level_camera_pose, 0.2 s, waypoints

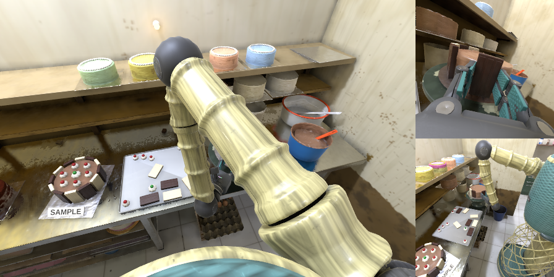R 105 621 514, 49 -3 87, 87 1 -49, 46. Base. Camera 1640, 0 69 73, 100 0 0
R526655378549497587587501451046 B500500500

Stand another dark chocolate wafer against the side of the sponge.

R527656380548496587587500452040
